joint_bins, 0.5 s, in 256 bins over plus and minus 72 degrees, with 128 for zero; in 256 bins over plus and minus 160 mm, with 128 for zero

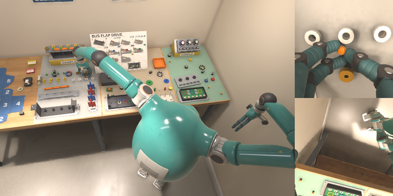R joints 2 132 20 126 -49 75 62, 291 -300 245, 0 0 -100, -93 36 0, 126, tips 0 -75 146, 12 74 147, -12 74 147. L joints 75 108 -147 51 -10 61 49, 86 797 27, 1 -8 -100, -62 78 -7, 0, tips 0 8 145, 12 -13 147, -12 -3 144. Torso joints 485. Base. Camera -491 -70 1217, 49 26 -83, 57 -81 8

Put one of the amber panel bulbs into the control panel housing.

127 129 128 128 128 127 128 255 128 128 128 128 128 128 128 128 128 114 153 189 161 73 135 142 0 128 128 128 128 129 127 128 128 128 128 128 128 128
